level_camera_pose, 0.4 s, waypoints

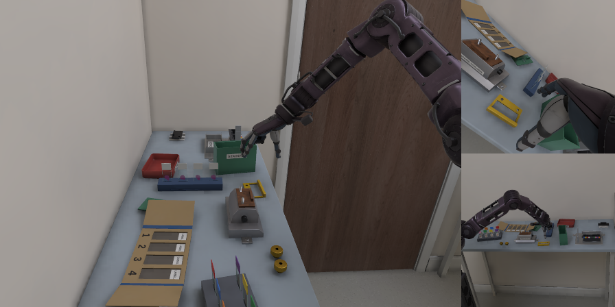R 97 373 833, -7 100 -1, -99 -8 -8, 81, tips 12 -10 103, 20 88 105, 5 89 105, -9 34 55, -18 33 50. Base. Camera 476, 1 41 91, 100 -3 0
R524593458493600499401492492081t500500500i500500500m500500500r500500500l500500500 B500500500

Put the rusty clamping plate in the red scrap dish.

R523589454493600499401492492058t500517501i500487500m500487500l501500499
